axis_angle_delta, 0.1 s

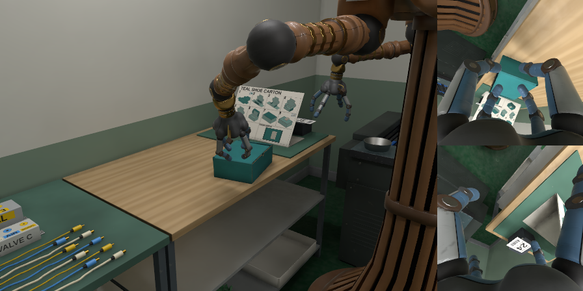R 493 -298 184, 11 2 -99, 99 12 11, 169, tips 0 -94 179, 146 0 158, 0 94 179, -144 0 159. L 444 419 170, 13 -38 -92, 3 93 -38, 59, tips 0 40 179, 39 0 179, 0 -39 179, -39 0 179. Base. Camera -473 1322 642, 71 -63 -33, -67 -75 -1

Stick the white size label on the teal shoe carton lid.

right position: 1.4 -2.1 -0.2; rotation: 0.08 -1.00 0.00 1.5; gripper: 15.5; thumb: 0.0 0.5 0.0; index: 0.0 0.0 0.0; middle: 0.0 -1.1 0.0; ring: -0.1 0.0 -0.1
left position: 0.0 0.0 0.0; gripper: 5.9; thumb: 0.0 -0.1 0.0; index: 0.0 0.0 0.0; middle: 0.0 0.1 0.0; ring: 0.0 0.0 0.0
base: 0.0 0.0 0.0
